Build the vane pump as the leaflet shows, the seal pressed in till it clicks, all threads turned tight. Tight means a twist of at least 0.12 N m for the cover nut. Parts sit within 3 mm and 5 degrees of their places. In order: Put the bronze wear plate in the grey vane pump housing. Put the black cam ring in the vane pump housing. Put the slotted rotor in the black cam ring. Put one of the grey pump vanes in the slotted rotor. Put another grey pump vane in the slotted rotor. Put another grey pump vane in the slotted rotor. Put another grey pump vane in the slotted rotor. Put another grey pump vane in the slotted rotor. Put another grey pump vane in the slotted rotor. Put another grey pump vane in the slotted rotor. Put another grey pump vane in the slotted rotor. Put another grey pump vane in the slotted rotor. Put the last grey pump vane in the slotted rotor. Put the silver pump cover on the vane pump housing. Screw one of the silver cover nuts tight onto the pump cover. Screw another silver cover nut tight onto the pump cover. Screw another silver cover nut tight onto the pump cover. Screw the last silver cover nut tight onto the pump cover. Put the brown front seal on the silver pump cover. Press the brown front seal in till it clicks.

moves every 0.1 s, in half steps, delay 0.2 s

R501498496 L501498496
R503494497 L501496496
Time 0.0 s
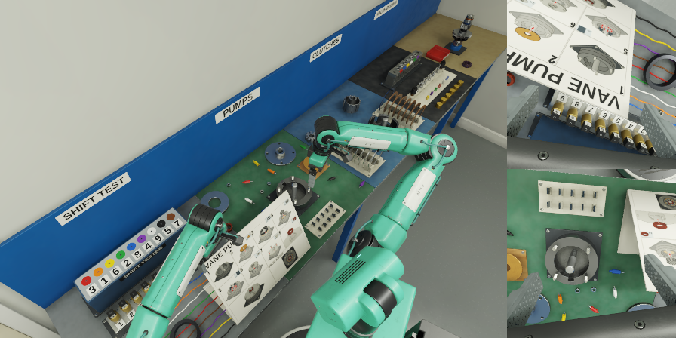C551 R553737439499600500450500413110e644702432 L463748365500600500451500413110e431709280

R503486497e497490503 L500488497e500490503
R500476497e497478503 L501476498e500478503
R500466497e497466503 L503466497e500468503
R501458496e497460500 L501458496e500462503
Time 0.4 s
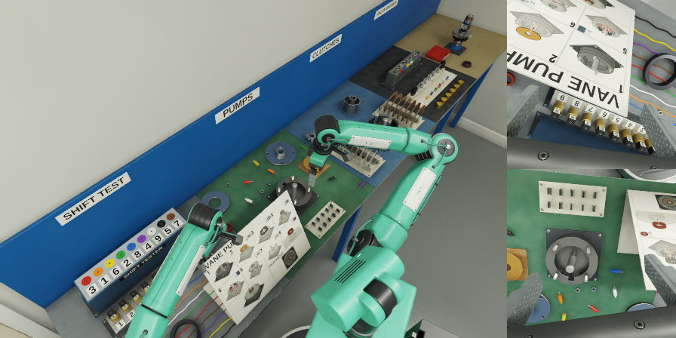C551 R553736439500600500450500413110e644701432 L463746365500600500451500413110e431708280

R503446497e497454500 L501448496e502456501
R503448497e496456502 L501448496e500456503
R501450496e496456502 L501450498e500456503
R501458496e497458503 L501458498e500460503
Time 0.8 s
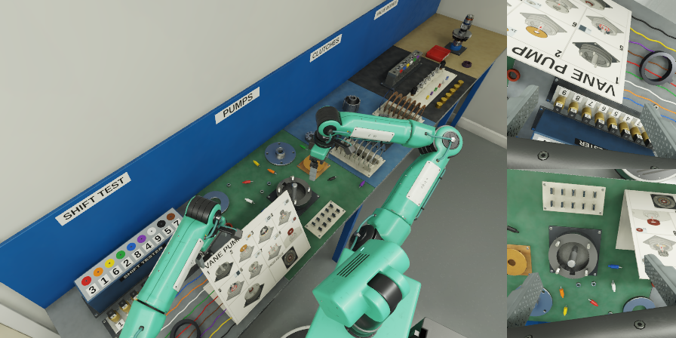C551 R553726439500600500450500413110e644693432 L463737365500600500451500413110e431700280

R500454497e497456503 L501454498e500458503
R500454497e497456503 L501454496e500458503
R501456496e497456503 L501456496e499458502
R503456497e499456502 L501456496e499458502
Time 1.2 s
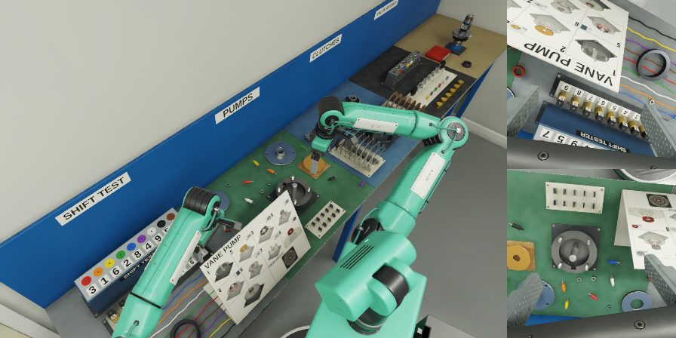C551 R553717439499600500450500413110e644684432 L463727365500600500451500413110e431691280

R503454497e499454502 L501454496e500456503
R501452496e497454503 L500454497e500456503
R501450496e496454502 L501452498e500454503
R501452496e496456502 L503452497e500456503
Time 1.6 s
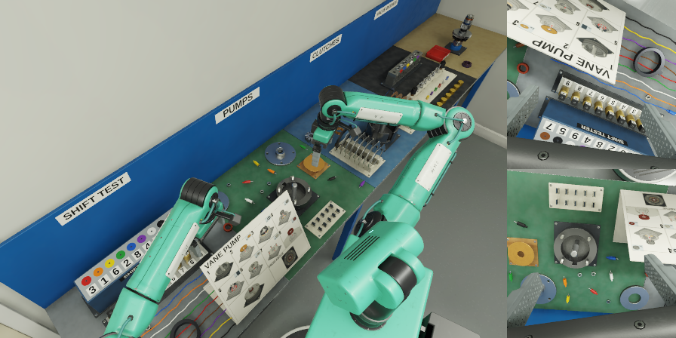C551 R553708439500600500450500413110e644674432 L463718365500600500451500413110e431681280

R503454497e496456502 L501454496e500458503
R503456497e497456503 L501454496e499458502
R500452497e497454503 L501452496e500456503
R501454496e497456503 L501456496e500458503
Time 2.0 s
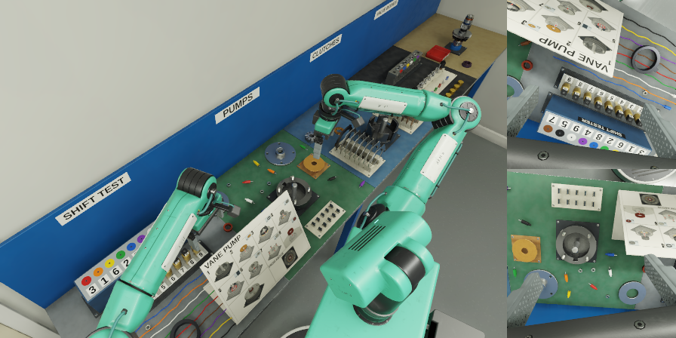C551 R553698439500600500450500413110e644665432 L463709365500600500451500413110e431672280

R501454496e497456503 L501456496e500458503
R501458496e497456503 L503458497e500458503
R501464496e497458503 L503464497e499460502
R503476497e497470503 L500476497e499472502
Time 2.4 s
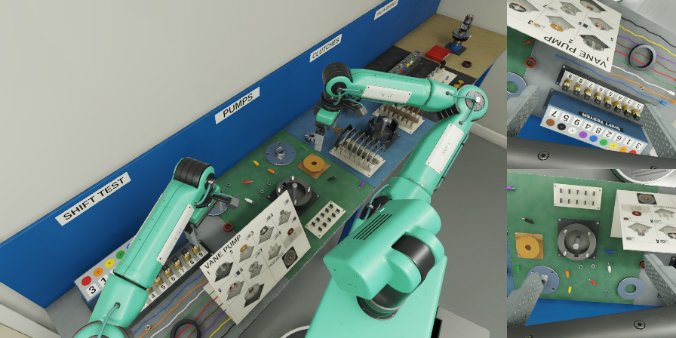C551 R553689439499600500450500413110e644656432 L463699365500600500451500413110e431663280

R503486497 L500488497
hold
hold
L501496496
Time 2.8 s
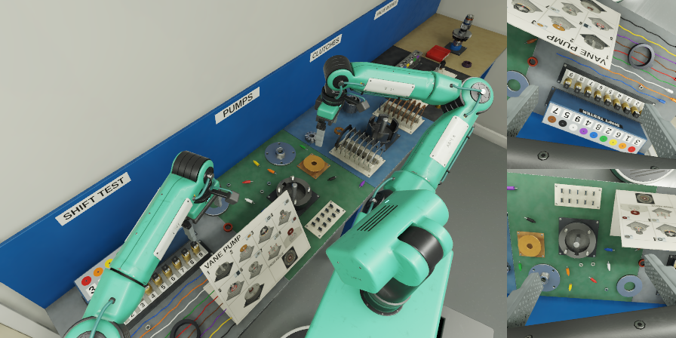C551 R553685439499600500450500413110e644649432 L463696365500600500451500413110e431656280

hold
hold
B501496498
B504488492
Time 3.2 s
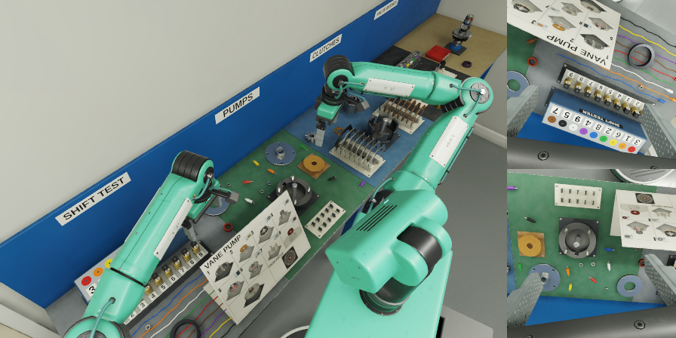C551 R553685439500600500450500413110e644650432 L463695365500600500451500413110e431656280

B507476484
B510464477
B513454471
B515447466
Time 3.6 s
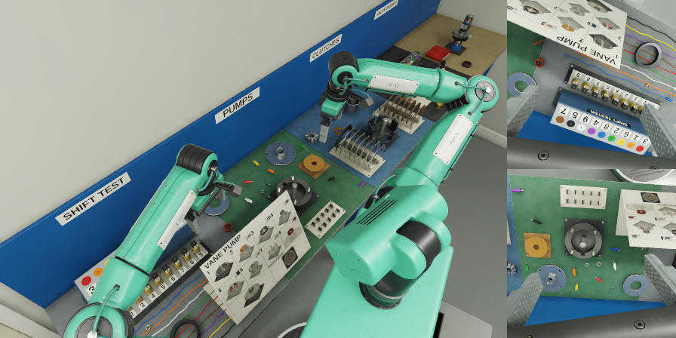C551 R558684444500600501448500415110e648650435 L466695373500600501449501414110e432656288

B517442462
B517439460
B517438459
B516439461
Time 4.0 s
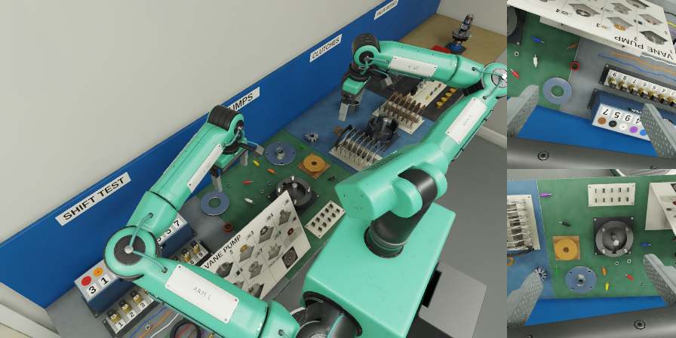C551 R580685469500600500439500421110e667650448 L481696408500600500440500420110e437656322

B516443463
B514450467
B512459472
B509469480
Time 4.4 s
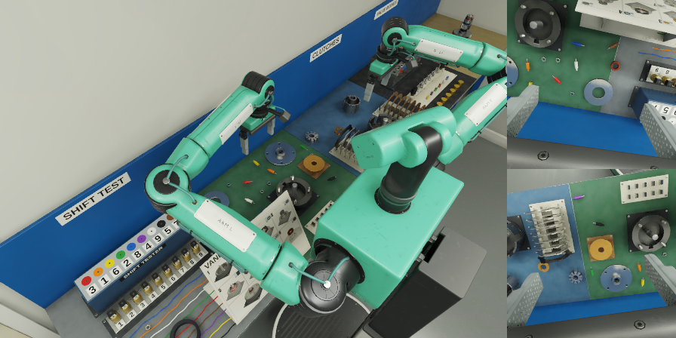C551 R606685492499600500431499428110e690650461 L501695442500600500432500427110e448656362

B506480487
hold
hold
hold
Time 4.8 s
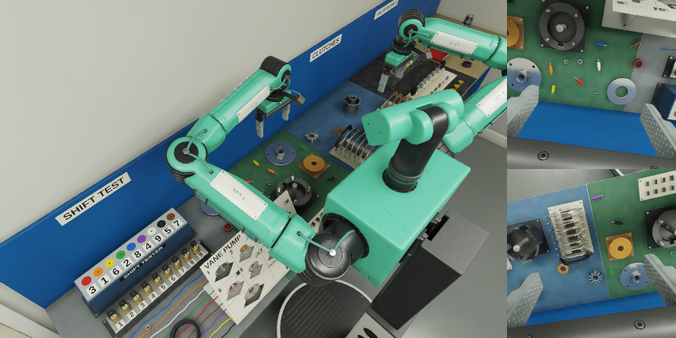C551 R620685501499600500427499432110e704649467 L512695457500600500428500431110e455656383

R499498497
hold
hold
hold
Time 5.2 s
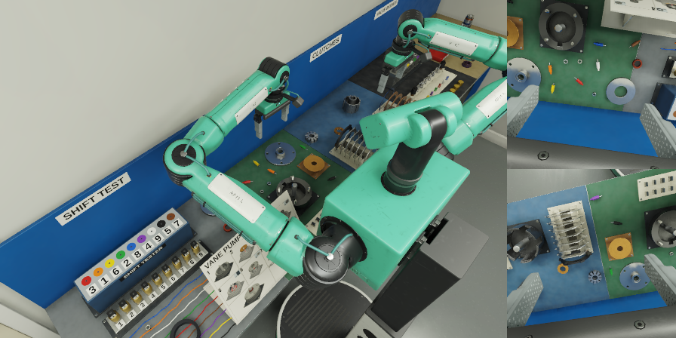C551 R618685500500600500427500432110e704649467 L511695456500600500428500431110e455656384

hold
hold
hold
hold
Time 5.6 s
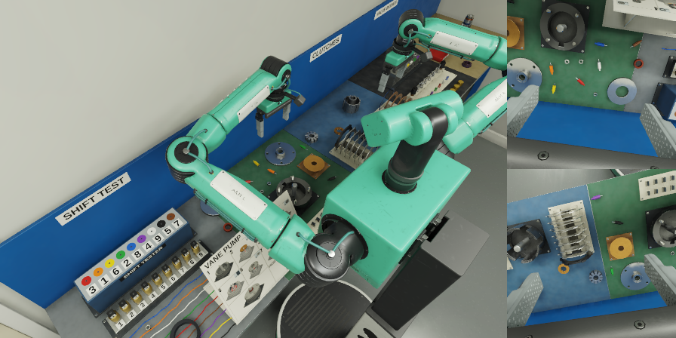C551 R619685501499600500427500432110e704650468 L512695457500600500428500431110e456656384

hold
R502502501499502502500
R500508504499502504500
R499516508498504506500
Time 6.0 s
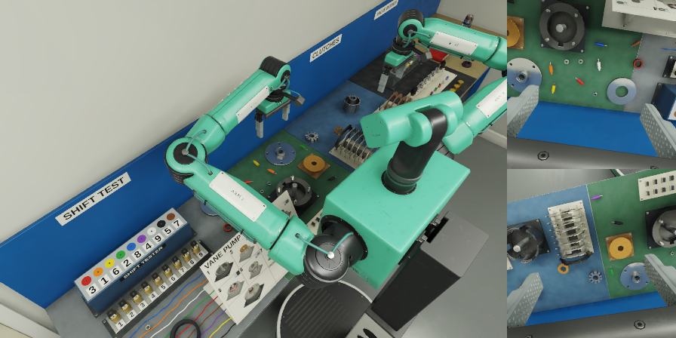C551 R619685501499600500427500432110e704650468 L511695457500600500428500431110e456656384

R497524512496506505500
R496532516495508507500e501534518
R492542520494508510500e502546522
R488550523493508512500e502550522
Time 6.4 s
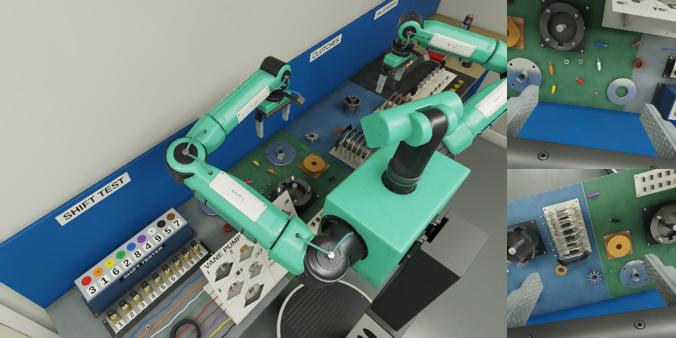C551 R619689504496600497425495434110e705653469 L511695456500600500428500431110e456656384

R485558526494510510500e498554527
R479564524492510510500e494558532
R471572525491508511500e488562536
R462578524489508511500e482564540
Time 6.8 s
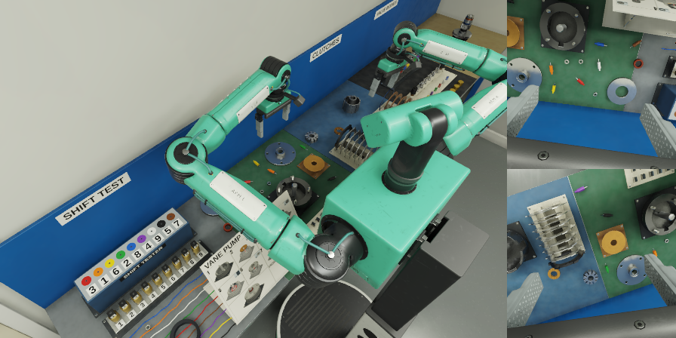C551 R616701510488599493421486440110e705662473 L512695457500600500428500431110e456656384

R456584519490508509500e473568545
R448588516491506507500e468564547
R442590511493502506500e460556551
R435590506495500502500
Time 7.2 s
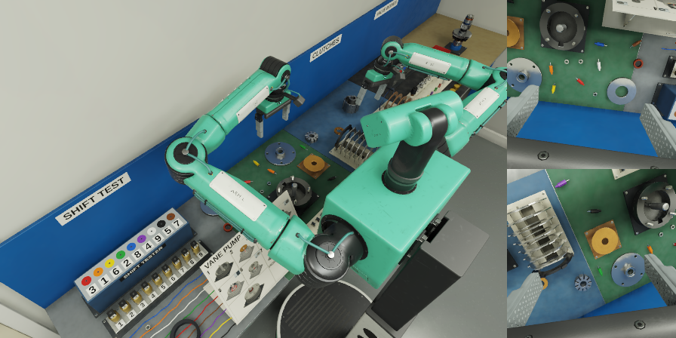C551 R608718515480597485419475446110e702675480 L511695457500600500428500431110e456656384

R431590500496500500500e447550550 Le501504503
R428588497496498499500e444542553
R429582495501496498500e441530550
R433582490501494496500e436526547
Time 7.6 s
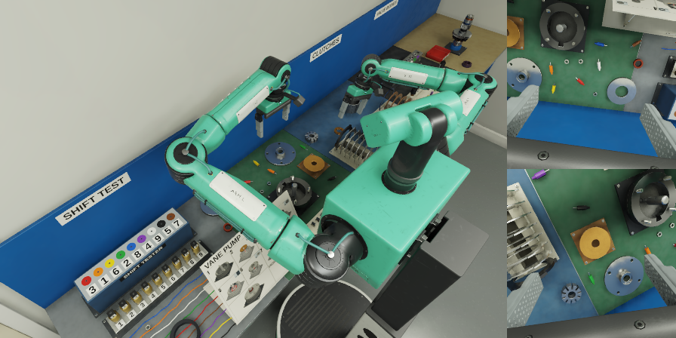C551 R594738517479596481420472448110e693686490 L511695456500600500428500431110e456656384

R437576490504492495500e432518546
R442570489507492494500e431508543
R448564490509492493500e430498541
R456560491510490491500e431492537
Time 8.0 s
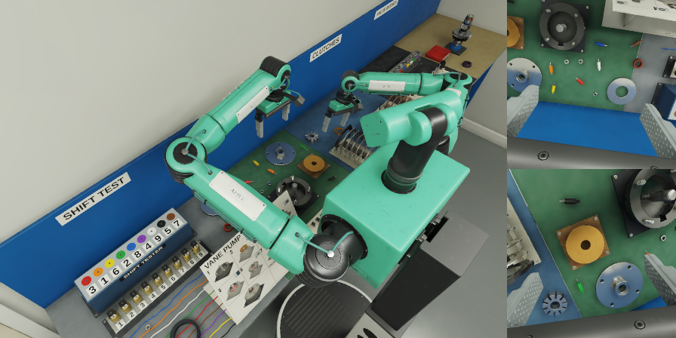C551 R580755516483597481421475443110e680692500 L511695457500600500428500431110e456656384

R463552496511490489500e430488534
R470544499513490490500e437488528
R478538502514492493500e448484522
R485532505512492492500e451480519
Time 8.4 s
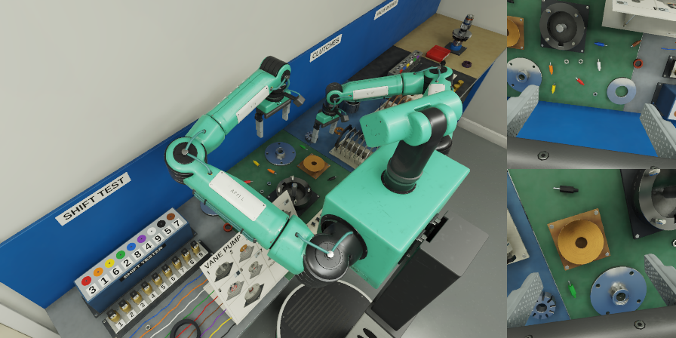C551 R571768515491599487424485437110e667690507 L511695456500600500428500431110e456656384

R491526507512492492500e452480517
R493520508511494494500e460482514
R495514507509494495500e468486511
R496508505508496497500e473486508 Le501502503
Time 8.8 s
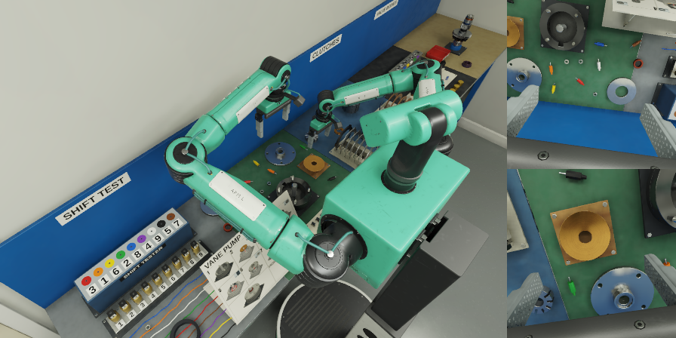C551 R568775517497600495428495431110e657686511 L511695456500600500428500431110e456656384

R499506504505498498500e481490505
R499502502503498499500
hold
hold
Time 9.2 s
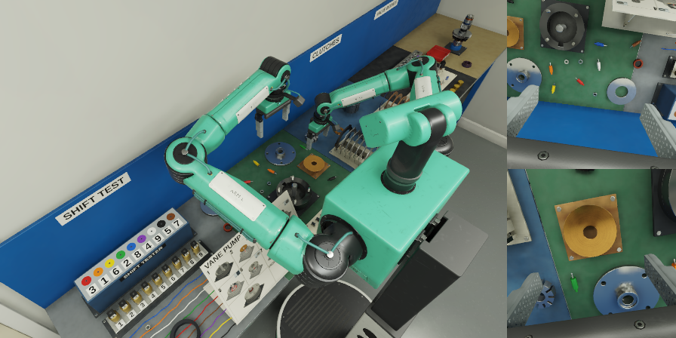C551 R567777519500600500429499429110e652683513 L511695456500600500428500431110e456657384

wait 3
R500496494
hold
hold
R500500496
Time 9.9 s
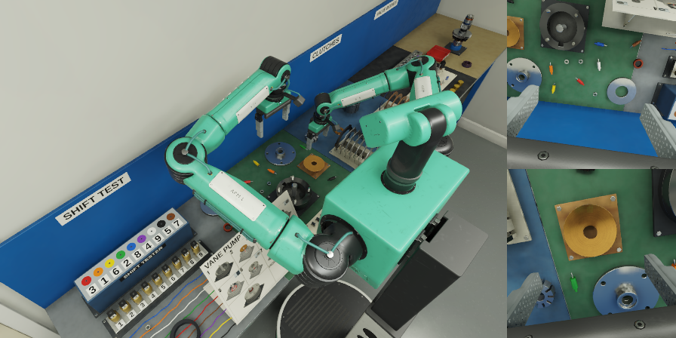C551 R567777518500600500430500429110e652683513 L511695456500600500428500431110e456657384

R500518496
R501542498
R501568498
R501584498
R501590496e460532508
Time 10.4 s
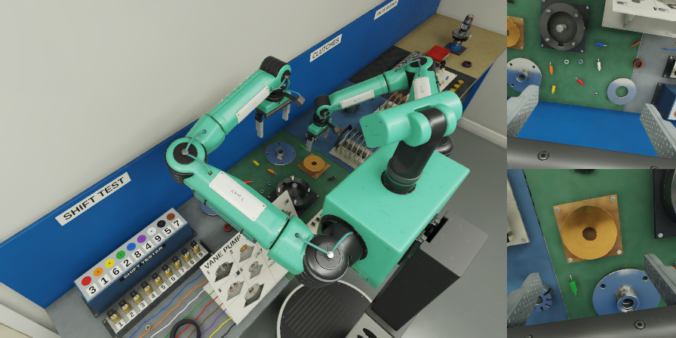C551 R567781518500600500430500429110e651685513 L511695456500600500428500431110e456657384

R501584496e461532506
R500564496
R500544496
R499524497
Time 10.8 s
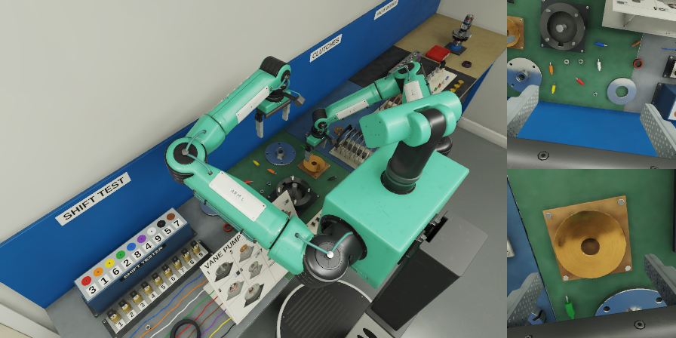C551 R567800518500600499430500429110e644692514 L511695457500600500428500431110e456657384

R501510498
hold
hold
hold
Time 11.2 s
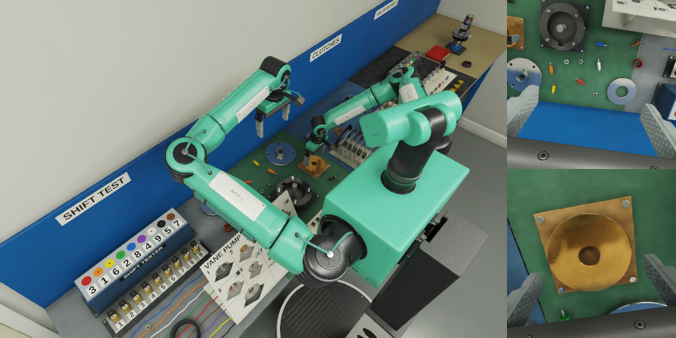C551 R567806518500600500430500429110e642695514 L511695456500600500428500431110e456656384

R502514494
R507532494
R506538496
R501532498
